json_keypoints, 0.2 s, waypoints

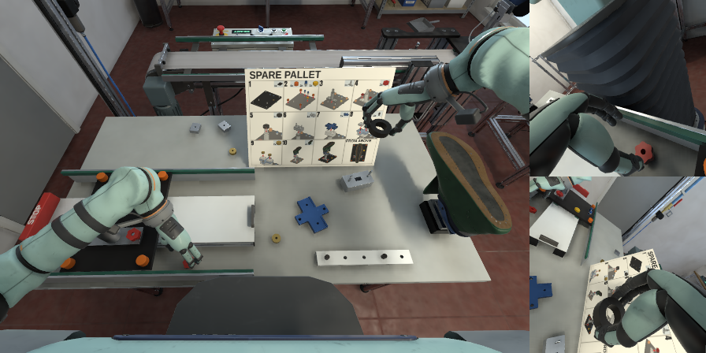R 458 -251 281, 0 0 -100, 50 87 0, 38, tips 14 13 104, 18 63 105, 4 64 105. L 235 197 81, -19 10 -98, 50 87 -1, 54, tips 13 -6 104, 20 -73 105, 5 -73 105. Base. Head 0 54. Camera 93 0 653, 54 0 -84, 0 -100 0
{"right": {"points": [458.4, -250.7, 401.4, 444.0, -276.2, 281.5, 472.9, -225.7, 281.4], "thumb": [13.6, 12.9, 104.5], "index": [18.0, 63.3, 105.3], "middle": [3.8, 64.0, 104.7]}, "left": {"points": [257.4, 185.3, 197.9, 253.3, 229.6, 80.5, 216.3, 165.1, 80.9], "thumb": [12.8, -6.2, 104.5], "index": [19.7, -73.3, 105.3], "middle": [5.0, -73.0, 105.1]}, "base": [0.0, 0.0, 0.000], "head": [0.001, 0.948]}

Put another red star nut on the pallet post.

{"right": {"points": [458.5, -250.7, 401.9, 447.7, -269.8, 282.0, 469.3, -232.0, 281.9], "thumb": [14.1, 29.9, 101.5], "index": [16.8, 52.8, 103.3], "middle": [4.5, 57.7, 103.3]}, "left": {"points": [256.5, 184.7, 172.5, 250.7, 225.0, 55.2, 218.9, 169.4, 55.2], "thumb": [12.8, -11.6, 104.5], "index": [19.7, -70.0, 105.4], "middle": [5.0, -69.7, 105.0]}, "base": [0.0, -0.1, 0.000]}
